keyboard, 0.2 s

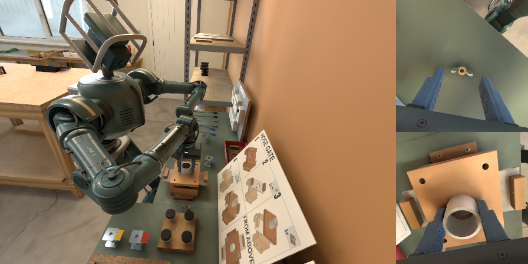R -18 514 538, 1 100 0, -100 1 6, 43. L -44 564 738, 0 100 -1, -36 0 93, 50. Base. Camera 606, 3 53 85, 100 -6 0

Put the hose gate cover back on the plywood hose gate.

R> f3 x10
